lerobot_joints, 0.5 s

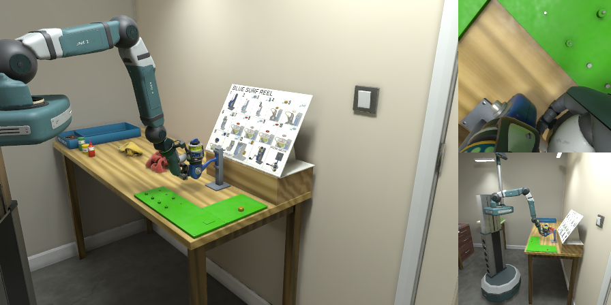R joints -41 71 98 -25 -169, 524 375 895, 79 53 -31, -32 -7 -94, 5, tips 16 33 106, 18 61 107, 7 46 62. Torso joints 852. Base. Camera 420 -990 1391, 17 94 -30, 98 -18 0
{"j1.pos": -41.0, "j2.pos": 71.0, "j3.pos": 98.2, "j4.pos": -24.7, "j5.pos": -168.6, "grip.pos": 5, "thumb_x.pos": 15.6, "thumb_y.pos": 33.2, "thumb_z.pos": 106.0, "index_x.pos": 18.0, "index_y.pos": 60.8, "index_z.pos": 107.4, "middle_x.pos": 6.6, "middle_y.pos": 45.7, "middle_z.pos": 62.1, "t1.pos": 851.6, "forward.pos": 0.0, "left.pos": 0.0, "turn_left.pos": 0.0}

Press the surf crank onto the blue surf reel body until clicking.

{"j1.pos": -41.4, "j2.pos": 71.1, "j3.pos": 98.2, "j4.pos": -25.0, "j5.pos": -168.8, "grip.pos": 0, "thumb_x.pos": 17.1, "thumb_y.pos": 36.2, "thumb_z.pos": 104.8, "index_x.pos": 18.1, "index_y.pos": 58.4, "index_z.pos": 106.4, "middle_x.pos": 6.6, "middle_y.pos": 44.7, "middle_z.pos": 63.6, "t1.pos": 851.6, "forward.pos": 0.0, "left.pos": 0.0, "turn_left.pos": 0.0}
